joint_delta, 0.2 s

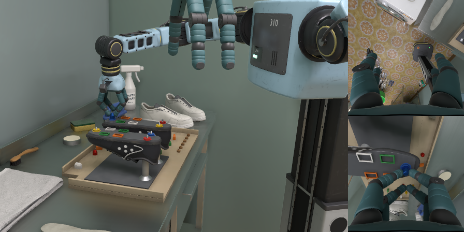R joints 76 55 -85 90 77 -92 58, 496 -327 1081, -6 -16 -99, 93 -38 0, 9, tips 18 -12 130, 19 12 131, -19 8 129, -19 -6 129. L joints -11 128 20 93 -52 93 -75, 430 389 1361, 0 0 -100, 0 -100 0, 112, tips 19 66 131, 19 -66 131, -19 -66 131, -19 66 131. Torso joints 888. Base. Camera 574 853 1413, -23 -93 -28, -97 23 3

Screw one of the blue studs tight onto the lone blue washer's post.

R478489530471534475786491t500504499i500493497m500499499r500502500 L499501501499501500500500 B500500500
